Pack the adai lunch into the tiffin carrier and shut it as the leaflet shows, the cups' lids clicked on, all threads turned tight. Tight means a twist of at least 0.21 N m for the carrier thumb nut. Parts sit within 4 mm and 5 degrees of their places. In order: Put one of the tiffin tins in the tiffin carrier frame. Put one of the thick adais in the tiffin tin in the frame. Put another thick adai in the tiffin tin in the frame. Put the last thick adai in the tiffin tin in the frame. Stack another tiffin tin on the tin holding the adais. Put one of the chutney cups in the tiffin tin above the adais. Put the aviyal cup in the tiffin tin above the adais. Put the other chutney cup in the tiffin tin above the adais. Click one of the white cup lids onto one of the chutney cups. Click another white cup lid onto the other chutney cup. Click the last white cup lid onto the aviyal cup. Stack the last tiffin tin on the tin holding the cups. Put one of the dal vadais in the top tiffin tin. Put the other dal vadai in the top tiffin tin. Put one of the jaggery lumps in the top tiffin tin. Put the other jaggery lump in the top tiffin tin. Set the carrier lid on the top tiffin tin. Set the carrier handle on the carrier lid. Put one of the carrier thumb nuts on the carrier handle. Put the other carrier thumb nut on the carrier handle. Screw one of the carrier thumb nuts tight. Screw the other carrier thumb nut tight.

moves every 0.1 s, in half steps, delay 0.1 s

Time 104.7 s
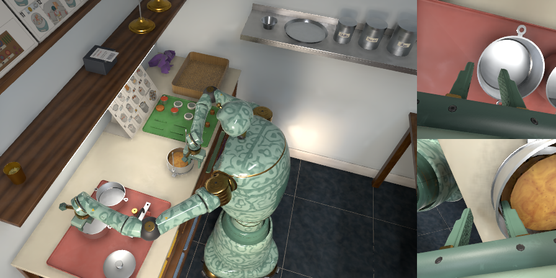C549 R495879537500600500407500537045e517811604 L374857436477597508535500594040e455814410

R499500502
R500492500
R500482500
R500478500
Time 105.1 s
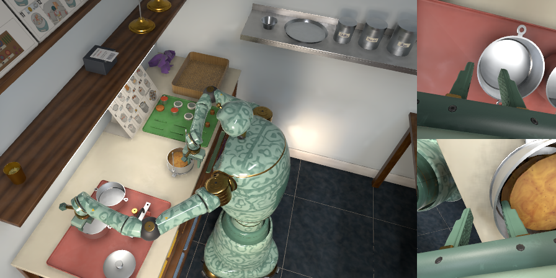C549 R494878537500600500407500537046e516809604 L374858436478597508535500594040e455814410

R499482502
R481492508
R469500513
R475502511
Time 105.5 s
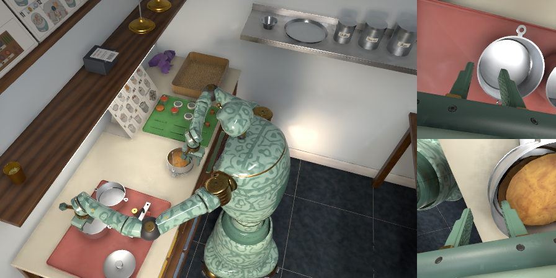C549 R493875538500600500407500537046e517808604 L374857436477597508535500594040e455814409

hold
hold
hold
R498506499
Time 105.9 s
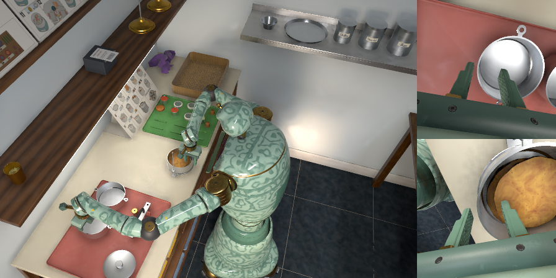C549 R490876539500600500407500537046e517808605 L374857436477597508535500594040e455814409

R498512499
hold
R503504500
R507502498
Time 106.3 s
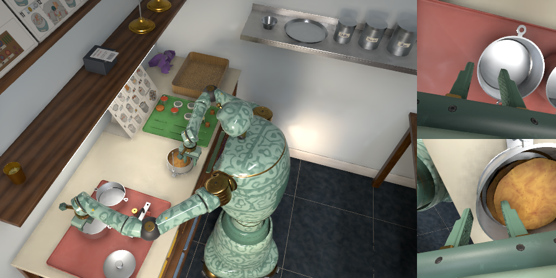C549 R489877539500600500407500537046e517809604 L374857436477597508535500594040e455814409

R511502496
R511502496
R511502496
R510502498
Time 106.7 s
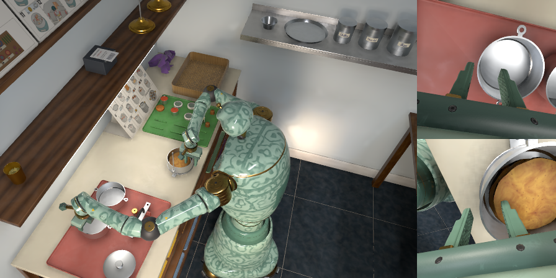C549 R490877539500600500407499537046e517809604 L374857436477597508535500594040e455814410

R506500499
R503490500
R503482500
R503484500
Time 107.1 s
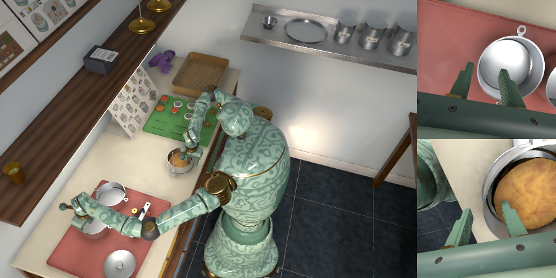C549 R491876538500600500407500537046e517807604 L374858436478597508535500594040e455814410

hold
hold
hold
R500476500
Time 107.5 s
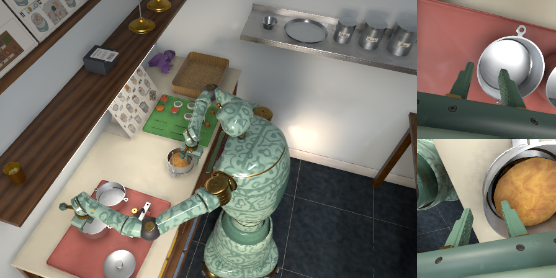C549 R491874538500600500407500537046e517807604 L374858436477597508535500594040e455814410

R500450500500500500529
R499428504
R497420516
R488422540
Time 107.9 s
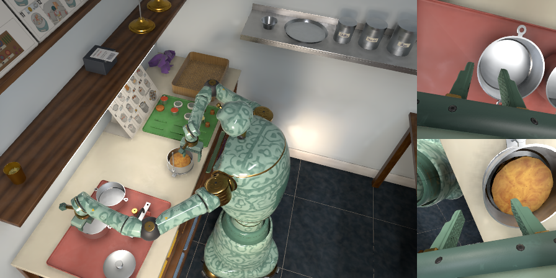C549 R491863539500600500407500537075e517800605 L374857436477597508535500594040e455814409

R481430564
R476454586e547490544
R471478598
R470498602500506500500
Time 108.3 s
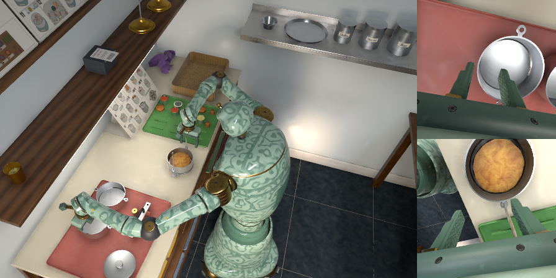C549 R486851556500600499407500537075e528793615 L374857436477597508535500594040e455814410

R469508604502512501500
R469510604502516501500
R469512604503518500500
R470512602503518500500
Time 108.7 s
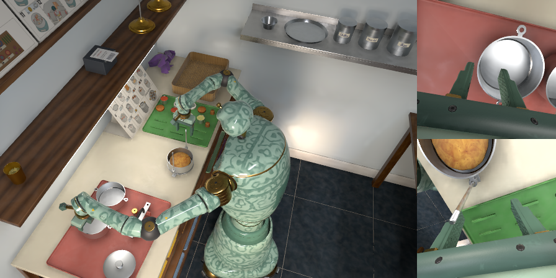C549 R479852578500600499411500546075e537797622 L374857436477597508535500594040e455814410

R469512604502520501500
R469510604500520500500
R470510602502520501500
R469512601502520501500
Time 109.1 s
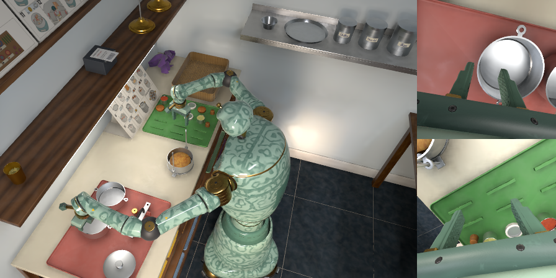C549 R474854598501600499418501557075e540799624 L374857436477597508535500594040e455814410

R467512603502520501500
R467510603502520501500
R469512601502520501500 L501502498
R469516601502520501500 L499516492
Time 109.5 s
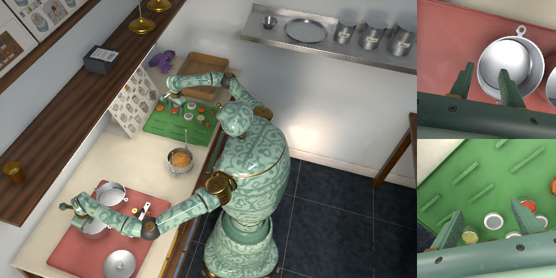C549 R467857622501600499428501569075e539803624 L374858436477597508535500594040e455814409

R468522598502520501500 L496530486
R474536582503518503500 L496536483
R480544559503514503500 L497530485
R490530531504508501500 L500518490
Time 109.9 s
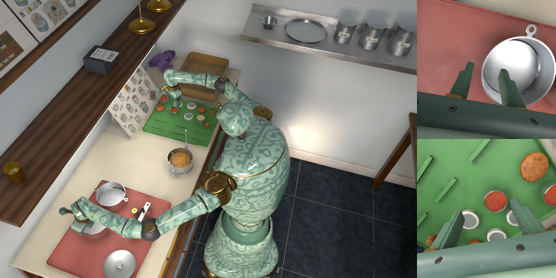C549 R462864640500600499437501578075e531808618 L373865433478597508535500594040e455816409

R495510509 L501504496
R497500500502502501500
hold
hold
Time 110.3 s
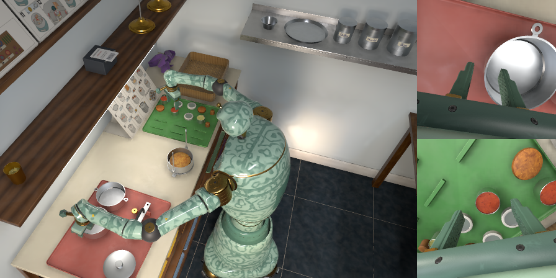C549 R461865641500600500439500579075e529809617 L373865433477597508535500594040e455816409

hold
R501498498
hold
L501498498
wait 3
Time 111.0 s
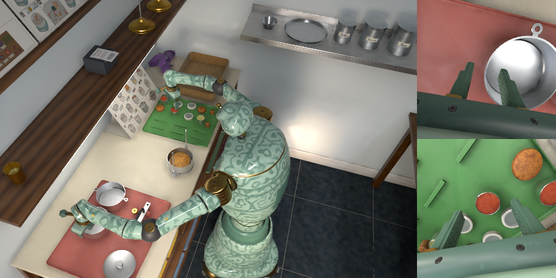C549 R461866641500600500439500579075e529809617 L373865433477597508535500594040e455816409

L503518500500498500494
L503538500
L502544501
L502538501
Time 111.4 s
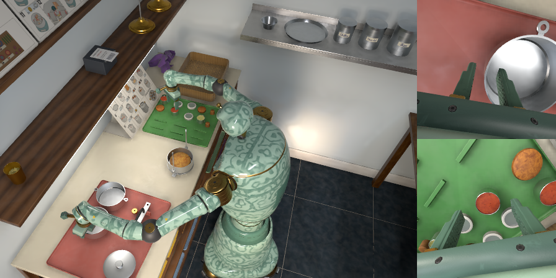C549 R461866641500600500439500579075e529809617 L373870433478597508534500594034e455818409

L503524500
L501512498
hold
hold
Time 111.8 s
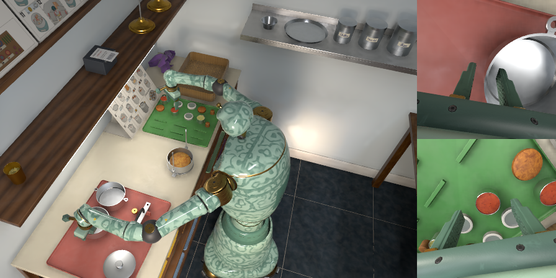C549 R461865641500600500439500579075e529809617 L373875433478597508534500594034e456820410

L501498498502500501466
hold
hold
hold
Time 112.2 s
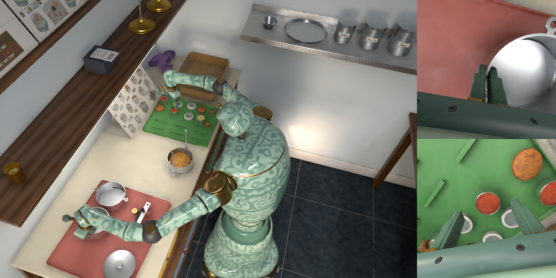C549 R461866641500600500439500579075e529809617 L373875433477597509534500594005e456820409

L500492500
L500458500
L502418501500500500500
L505392504
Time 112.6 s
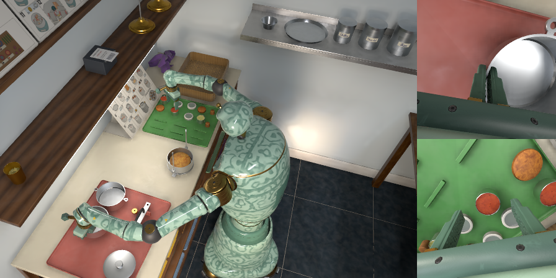C549 R461866641500600500439500579075e529809617 L373870433477597508534500594005e456819409

L507386511
L514390527
L525402549
L538426573e499470502
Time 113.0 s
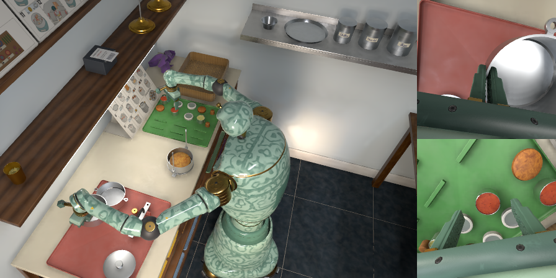C549 R461866641500600500439500579075e529809617 L375847436477597508534500594005e455812409

L549450589
L554470598501502498500
L556484603501508498500
L556492603501520498500
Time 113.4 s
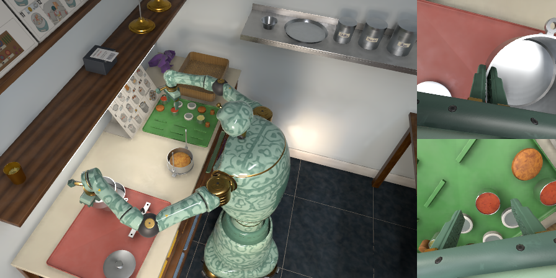C549 R461866641500600500439500579075e529809617 L385838455477597508535501594005e454807410

L557494601501532498500
L557494601501538498500
L555494600501540498500
L554494598503540497500
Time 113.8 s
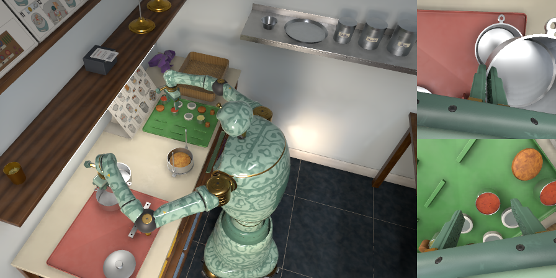C549 R461866641500600500439500579075e529809617 L397837476479597513555501583005e451807415

L554494598501540498500
L555494597501540498500
L556494595501540498500
L556492595503540500500
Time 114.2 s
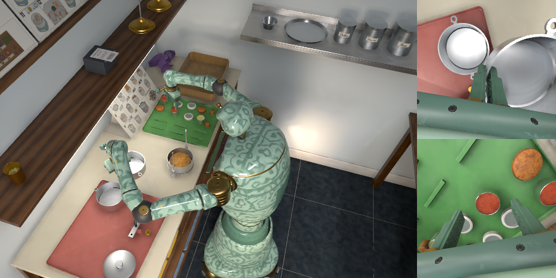C549 R461866641500600500439500579075e529809617 L409836499485597519580500561005e446808428

L555492594503538500500
L555494597501538498500
L553494596501540498500
L555494594500540500500
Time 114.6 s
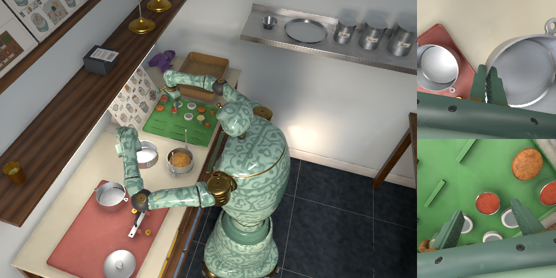C549 R461866641500600500439500579075e529809617 L419835517491597522592500539005e444808438

L556494593500538500500
L556494593501538498500
L558492594503540500500
L564492589503540500500
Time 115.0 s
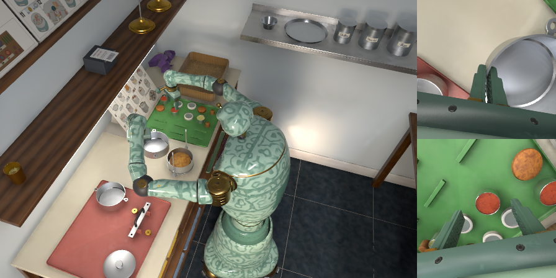C549 R461866641500600500439500579075e529809617 L432834539499597524600500507005e444808460

L573494578502538501500
L586494555500538500500
L597494533501538498500
L599494506501536498500
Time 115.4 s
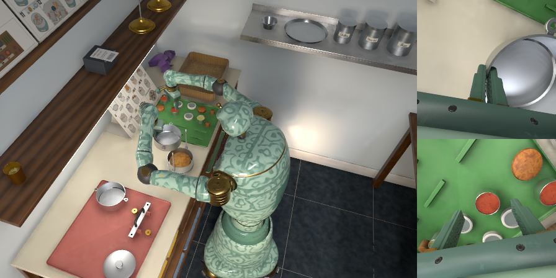C549 R461866641500600500439500579075e529809617 L447833551504597523598501482005e446808471

L587496489501532498500
L554498485500520497500
hold
hold
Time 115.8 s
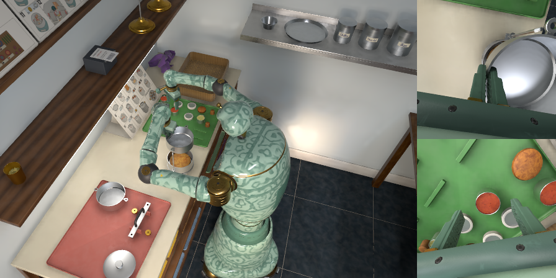C549 R461866641500600500439500579075e529809617 L462833550509597523593500464005e447809472

hold
L500506497
L497514497498498499500
L498514499
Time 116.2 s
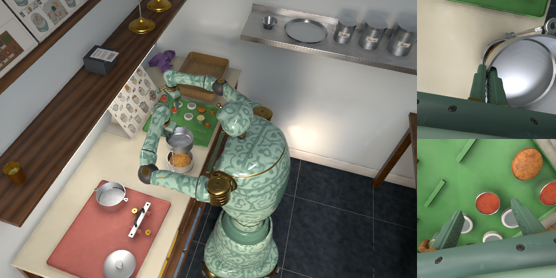C549 R461866641500600500439500579075e529809617 L461834550509597523593500464005e447809472

L500510500
L501506498
L501506498
L501506498
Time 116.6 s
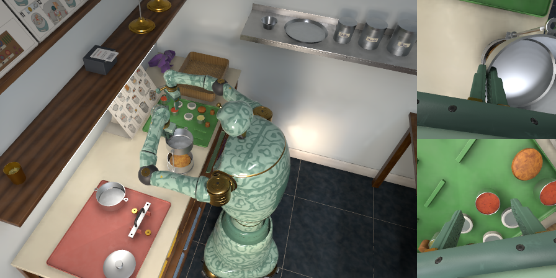C549 R461866641500600500439500579075e529809617 L461837550509597522594499465005e447811472

L501506498498500499500
L501506498
L501508498
hold
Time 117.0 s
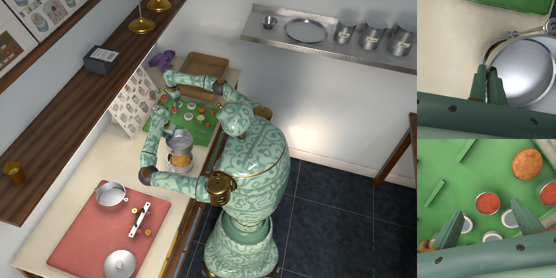C549 R461866641500600500439500579075e529809617 L461838550509597522594499465005e447812472

hold
hold
L503524500
L503552500
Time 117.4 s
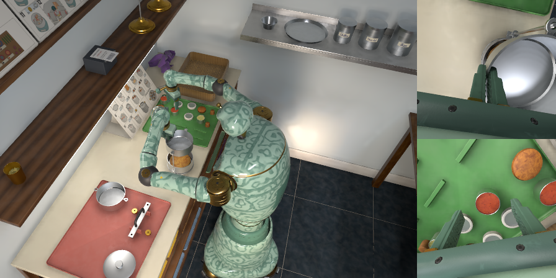C549 R461866641500600500439500579075e529809617 L461839550509597522594499465005e447813472

L501568498500500500500
L501570498
L503570500
L503562500
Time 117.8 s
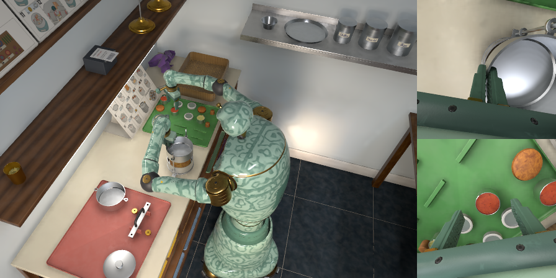C549 R461866641500600500439500579075e529809617 L461854550509597522594499465005e448823470

L501544498
L503526497
L501512498
hold
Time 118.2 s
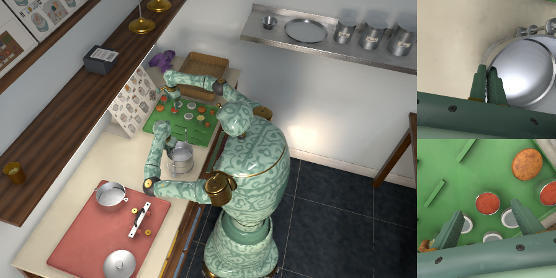C549 R461866641500600500439500579075e529809617 L461863550509597522594499465005e450831469

hold
L501500498
L501500498499500502515
hold
hold
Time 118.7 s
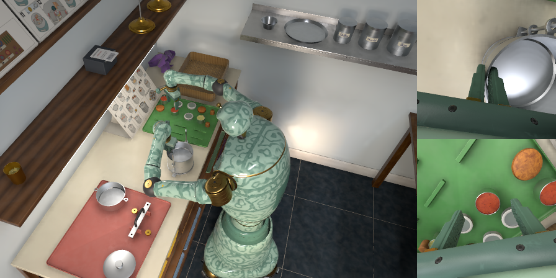C549 R461866641500600500439500579075e529809617 L461863550509597522594500465020e450831469

hold
L501494498
L498466499500494500500
L495440496500488500540
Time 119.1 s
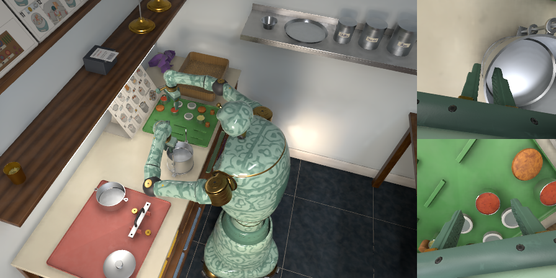C549 R461866641500600500439500579075e529809617 L461862550509597521594499465020e450831469

L492444494500476500540
L489468488497466500534
L484482484497462500500
L484486482499462502500
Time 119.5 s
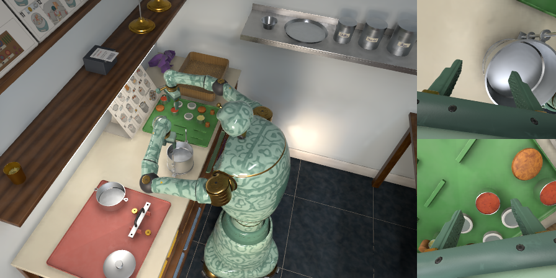C549 R461866641500600500439500579075e529809617 L459853548504598522599499484074e447822469

L484492479499462502500
L481494479497462500500
L481498479498462499500
L481500479498460499500
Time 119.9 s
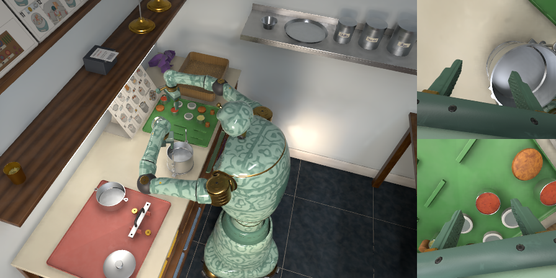C549 R461866641500600500439500579075e529809617 L455851544498598521599499512074e446817465

L482502478497462500500
L479500478497462500500
L481500479497462500500
L482502478497462500500
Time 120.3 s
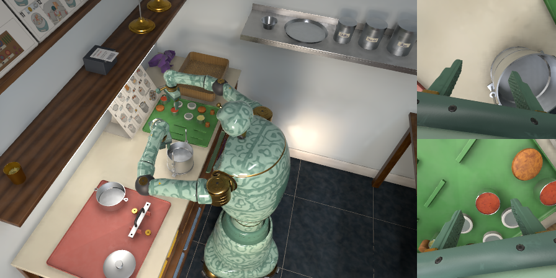C549 R461866641500600500439500579075e529809617 L451852540493598518592499540074e445814461

L482500478500462500500
L482500478500462500500
L482500478498462499500
L482502478498462499500
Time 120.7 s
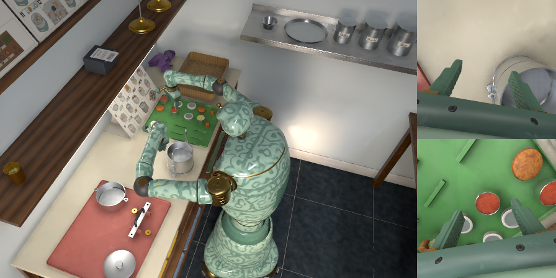C549 R461866641500600500439500579075e529809617 L447852535489598514577499564074e444811457

L482502478498462499500
L482500478498462499500
L482500478498462499500
L483502476498460499500
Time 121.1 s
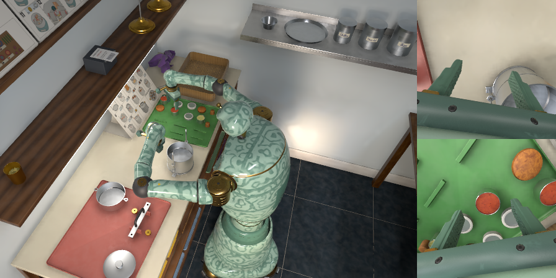C549 R461866641500600500439500579075e529809617 L443853531487599510556499583074e444808454

L483500476498460499500
L484500479498462499500
L484500479498462499500
L482500478498462499500
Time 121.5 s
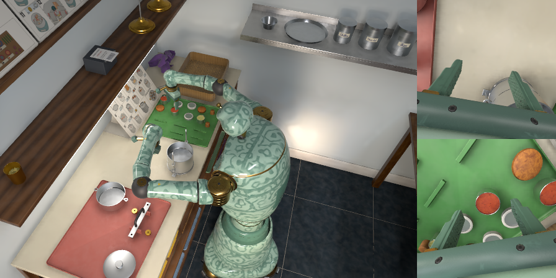C549 R461866641500600500439500579075e529809617 L439853526486599505530499595074e443805452

L483502476500462497500
L484502479500462497500
L484502479498462499500
L484500479500462500500
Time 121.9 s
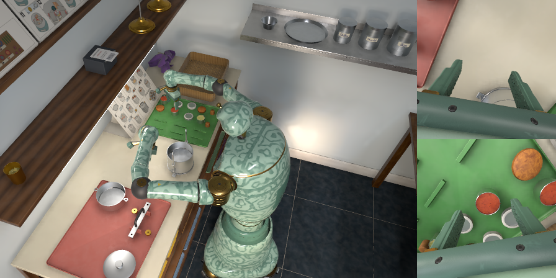C549 R461866641500600500439500579075e529809617 L435854522487599501502500600074e443803449

L485500477501462498500
L483500476501462498500
L485502477498462499500
L484502479498462499500
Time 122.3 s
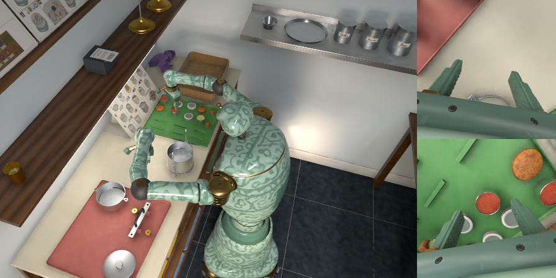C549 R461866641500600500439500579075e529809617 L431854516489599497470500595074e444800446

L484500479501462498500
L485500477501462498500
L484500479501462498500
L484500479501460498500
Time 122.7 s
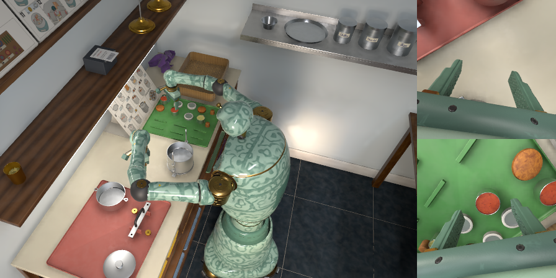C549 R461866641500600500439500579075e529809617 L428855512491599495448500585074e444799444

L484500479501462498500
L484502479501462498500
L485502480501462498500
L485502480503462500500
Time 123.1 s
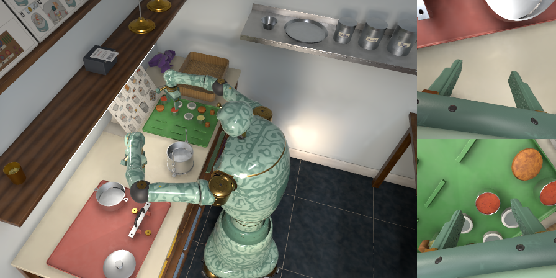C549 R461866641500600500439500579075e529809617 L424855508495600494423500564074e444797441

L485500477502462501500
L485500477500462500500
L485500480501462498500
L485502480503462500500
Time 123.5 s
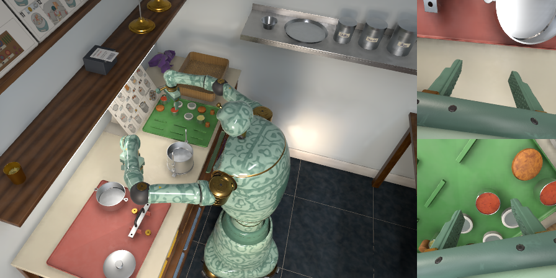C549 R461866641500600500439500579075e529809617 L420856503497600494408500540074e445796438

L484502479503462500500
L484500479503462500500
L482500480502462501500
L482500480502462501500
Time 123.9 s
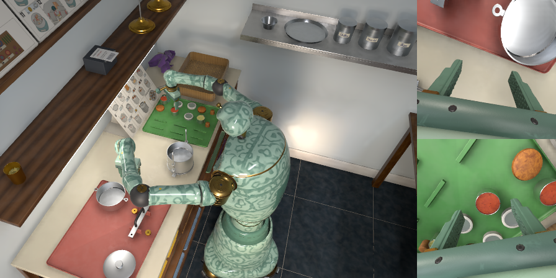C549 R461866641500600500439500579075e529809617 L417856499499600495401500512074e445796436

L485500480503462500500
L485502480503462500500
L484502479502462501500
L484502479502462501500
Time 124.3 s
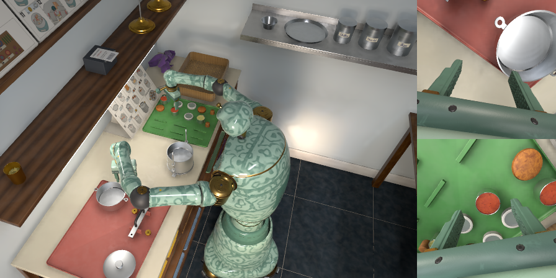C549 R461866641500600500439500579075e529809617 L413857495501600496401500484074e446796433

L484500479502460501500
L482500480502462501500
L484500482502462501500
L485500480502462501500
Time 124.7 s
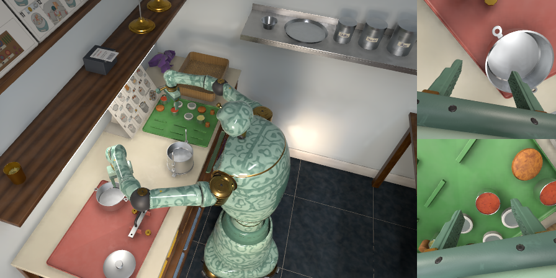C549 R461866641500600500439500579075e529809617 L410857491501600498408500460074e446795431

L484500479503462503500
R503502500 L484502479503462503500
R511522506 L482502480502462501500
R518540512 L484500482502464501500e502494494
